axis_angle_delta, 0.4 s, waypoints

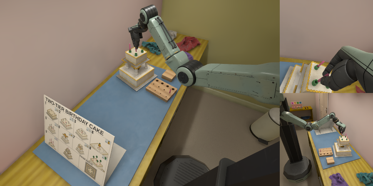R 403 721 330, 5 3 -100, 58 81 5, 0, tips 19 45 149, 22 66 150, 8 54 76, -13 51 67. Base. Camera -300 294 790, 57 32 -75, 49 -87 -1

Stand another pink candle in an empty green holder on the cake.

position: 0.0 0.0 -0.3; rotation: 1.00 -0.03 0.02 0.8; thumb: 0.2 1.4 -0.4; index: 0.2 -1.3 -0.5; middle: 0.0 0.0 0.0; ring: 0.0 0.0 0.0
base: 0.0 0.0 0.0
